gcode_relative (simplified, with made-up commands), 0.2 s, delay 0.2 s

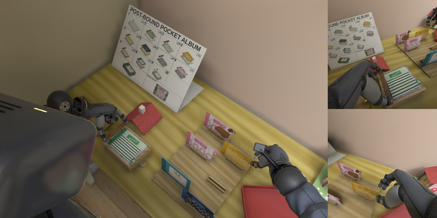R 546 -283 113, 12 41 -91, 96 -26 1, 20, tips 15 29 125, 23 65 125, 6 64 125, -10 40 66, -21 39 60. L 439 190 93, -11 -39 -91, -97 26 0, 56, tips 15 0 124, 15 -97 126, 7 -45 62, -10 -43 56, -22 -42 51. Base. Camera 61 -177 896, 54 26 -80, 45 -89 2

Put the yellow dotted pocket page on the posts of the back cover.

T1 G91 G1 X1.4 Y4.4 Z-10.1 A-0.1 B0.5 C0.0 S20.3
T2 G91 G1 X-0.8 Y-0.2 Z-3.7 A0.0 B0.0 C0.0 S40.2
